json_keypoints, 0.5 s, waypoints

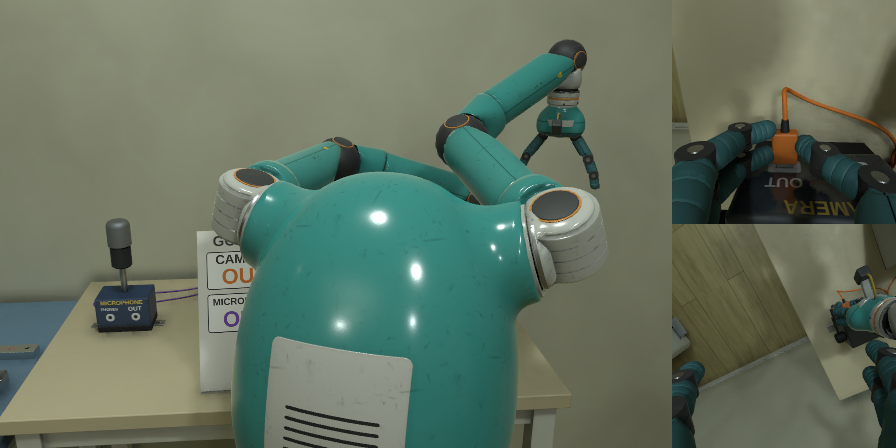R 528 -202 343, 0 0 -100, 0 100 0, 126, tips 0 -75 146, 12 74 147, -12 74 147. L 520 -45 63, 1 -3 -100, -37 93 -3, 14, tips 0 17 144, 12 -14 146, -12 -15 146. Base. Camera -878 -248 687, 89 33 -31, 34 -94 -1
{"right": {"points": [528.2, -202.2, 463.1, 528.4, -275.5, 343.2, 528.5, -129.4, 343.0], "thumb": [0.0, -74.9, 145.6], "index": [11.5, 73.6, 146.7], "middle": [-11.5, 73.6, 146.7]}, "left": {"points": [518.4, -41.4, 183.3, 513.5, -28.7, 62.9, 526.1, -60.8, 63.9], "thumb": [0.0, 17.1, 144.4], "index": [11.5, -14.3, 146.2], "middle": [-11.5, -14.6, 146.2]}, "base": [0.0, 0.0, 0.000]}

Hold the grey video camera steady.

{"right": {"points": [529.1, -202.2, 462.8, 529.2, -275.5, 342.9, 529.3, -129.4, 342.6]}, "left": {"points": [532.8, -34.7, 182.6, 530.8, -28.5, 62.4, 538.3, -47.1, 63.0], "thumb": [0.0, -8.4, 131.4], "index": [11.5, 7.2, 136.1], "middle": [-11.5, 6.0, 137.1]}, "base": [-0.2, -0.4, 0.000]}
